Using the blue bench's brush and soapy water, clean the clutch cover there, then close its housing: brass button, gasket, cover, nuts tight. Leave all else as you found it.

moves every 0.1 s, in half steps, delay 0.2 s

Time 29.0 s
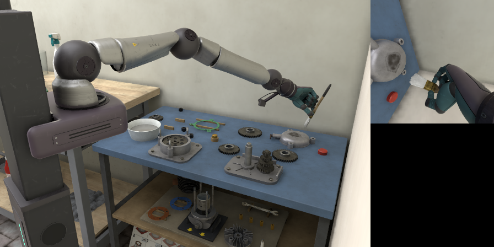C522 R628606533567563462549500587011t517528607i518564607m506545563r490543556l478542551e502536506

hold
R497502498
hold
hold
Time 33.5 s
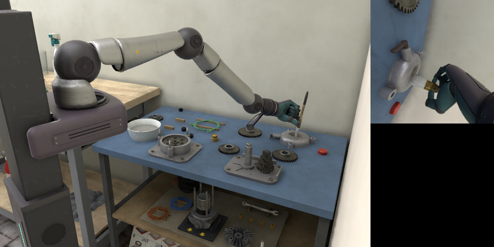C522 R618616539586541471532500595011t517528607i518564609m506545564r490543557l478542551e505533503

R496498499
R487498472
R483498454e507466493
R483498454
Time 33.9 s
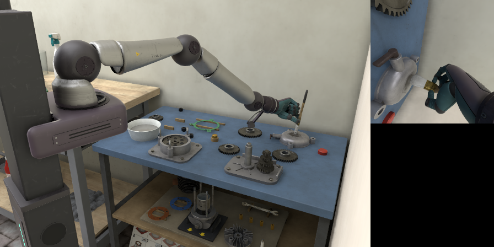C522 R619617546586541471532500595011t517528607i518564608m506545564r490543557l478542551e503538505

R486498474
R495498497
R506498523
R511498541
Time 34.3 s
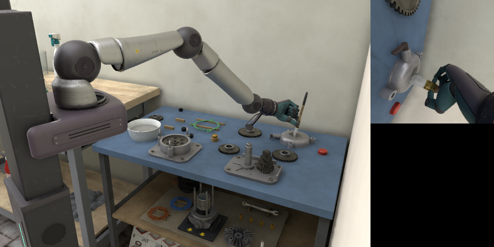C522 R617616539587541471532500595012t518528607i518564608m506545564r490543557l478542551e504532503

R510498543
R503498531
R494498501
R487498472
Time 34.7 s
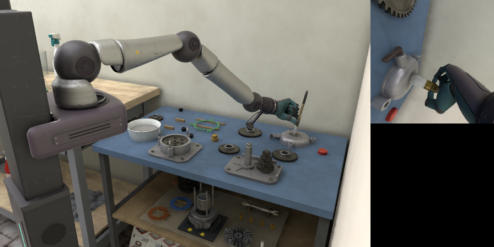C522 R618616545586541471532500595012t518528607i518564608m506545564r490543557l478542551e503536505

R483498454
R481498453
R487498472
R494498498
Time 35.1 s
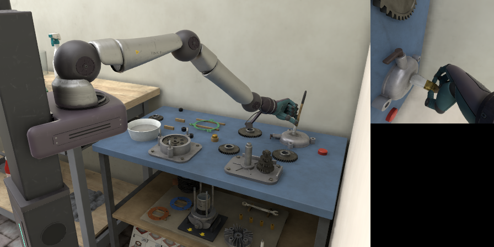C522 R617616543586541471532500595012t518528607i518564608m506545564r490543557l478542551e503534505

R505498525
R510498543
R510498543
R503500531
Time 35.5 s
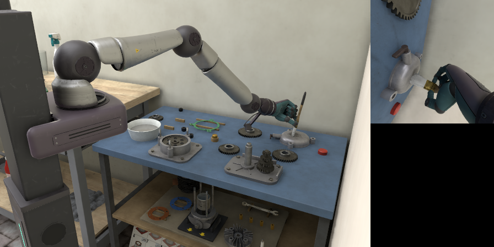C522 R615616540586541471532500595012t518528607i518564608m506545564r490543557l478542551e504532504

R496498499
R487500477
R487498472
hold
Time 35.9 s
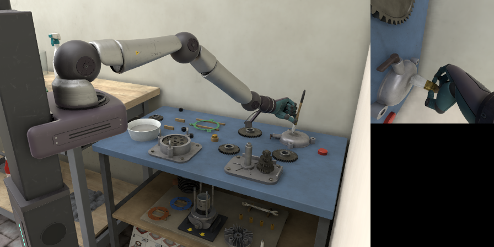C522 R617616547586541471532500595012t517528607i518564608m506545564r490543557l478542551e502536506

hold
hold
hold
hold
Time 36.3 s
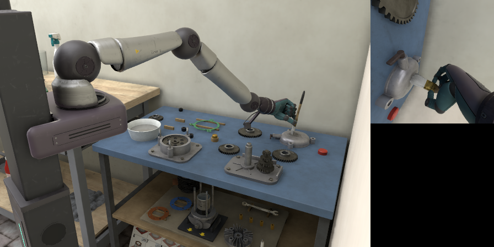C522 R615616544586541471532500595012t518528607i518564608m506545564r490543557l478542551e503533505

R499500497
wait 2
R493500481e497492501
R488500468
R488498475t499503498
R495498497t499504498i501493497r500500499
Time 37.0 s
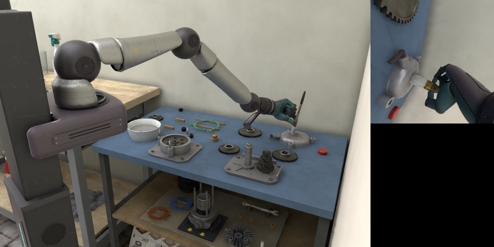C522 R615617542586541471532500595012t517528607i518564608m506545564r490543557l478542551e503533505

R505498525t499505497i501492496m500500499
R510498543t500505497
R510498543i501492497
R504498529
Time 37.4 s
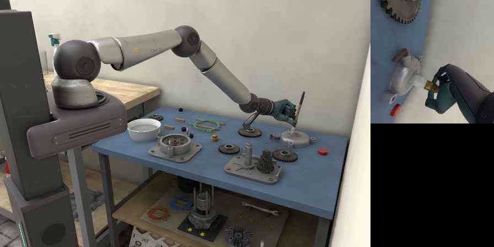C522 R614617541586541471532500595011t517528607i518564608m506545564r490543556l478542551e503531505

R494498501t500506497
R486498474
R481498456
R481498453
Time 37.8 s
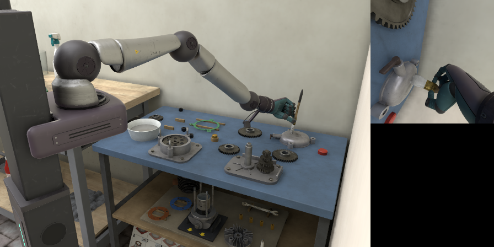C522 R615617547586541471532500595011t517528607i518564608m506545563r490543556l478542551e501536507

R487498472
R495498497
R505498525
R510498543
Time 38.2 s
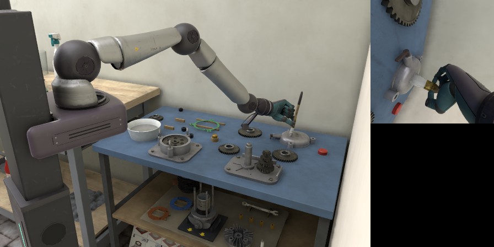C522 R613617541587541471532500595011t517528607i518564608m506545563r490543556l478542551e502530505

R510498543
R504498529
R496498499
R489498473
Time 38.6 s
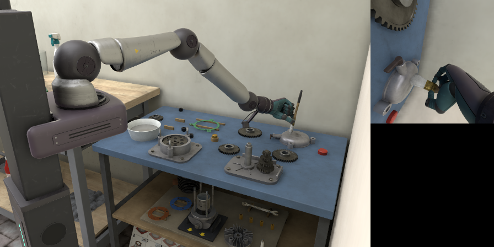C522 R614617547586541471532500595011t517528607i518564608m506545563r490543556l478542551e501534507

R484498456e503472495
R484498453e504472493
R487498472e502484497
R495498497
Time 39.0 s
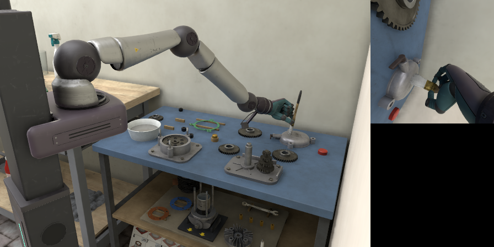C522 R613617543586541471532500595011t517528607i518564608m506545563r490543556l478542551e501532507

R505498525
R510498543
R510498543
R505498528
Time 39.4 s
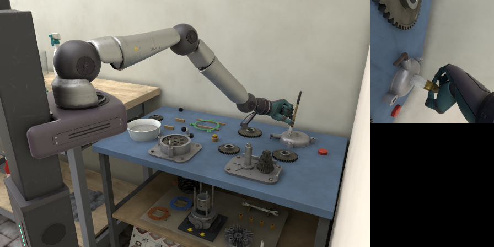C522 R612617543586541471532500595011t517528607i518564608m506545563r490543556l478542551e501530507

R498498499
R489498473
R484498456
R484498453
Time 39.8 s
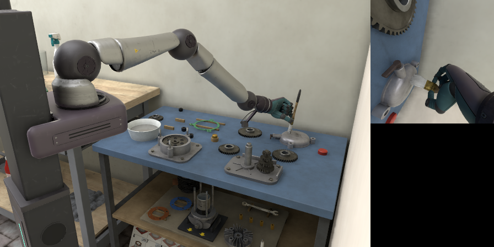C522 R613617547586541471532500595011t517528607i518564608m506545563r490543556l478542551e500534508

R489498471
R496498495
R507498526
R513498542
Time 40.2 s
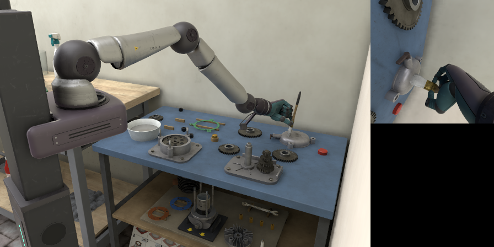C522 R611617541586541471532500595011t517528607i518564608m506545563r490543556l478542551e502529506

R513500542
R507498529
R498498499
R491496474
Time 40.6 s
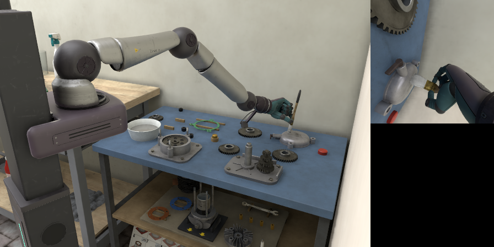C522 R613617547586541471532500595011t517528607i518564608m506545563r490543556l478542551e501533508

R492486468e501472496
R503474478502500504500
R527474485504500512500
R551480481507500522500
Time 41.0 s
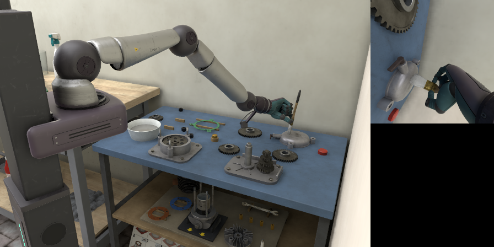C522 R612616545586541471532500595011t517528607i518564608m506545563r490543556l478542551e501531508

R570488475508500527500
R575490471510500528500
R565492472509500526500t501508496i502491496
R552492477508500520500i502490496
